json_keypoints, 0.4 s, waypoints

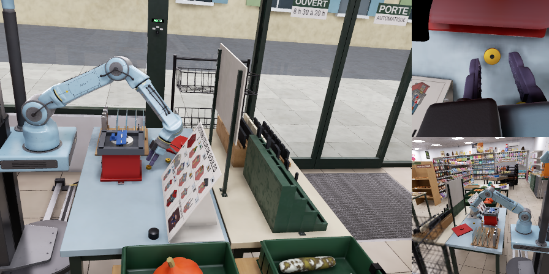R 542 -184 843, -46 -11 -88, -23 97 -1, 36. Base. Camera 433 -1578 1625, 22 88 -42, 98 -20 9
{"arm": {"points": [597.0, -169.8, 948.4, 548.6, -210.8, 842.7, 535.6, -156.3, 842.4]}, "base": [0.0, 0.0, 0.000]}

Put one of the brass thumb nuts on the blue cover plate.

{"arm": {"points": [595.0, -168.4, 924.7, 547.0, -208.0, 818.4, 534.0, -153.5, 818.7]}, "base": [0.1, 0.2, 0.000]}
